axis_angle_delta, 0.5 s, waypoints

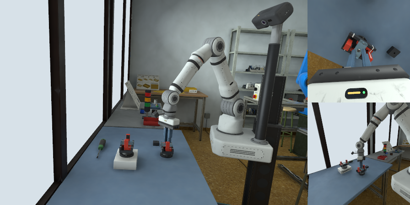R 414 314 86, 0 0 -100, 78 -63 0, 15. Base. Camera 295 1345 469, 19 -97 -18, -98 -20 6

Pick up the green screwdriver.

position: 7.8 -0.1 3.9; rotation: 0.39 -0.43 0.82 14.9; gripper: 5.5
base: 0.0 0.0 0.0
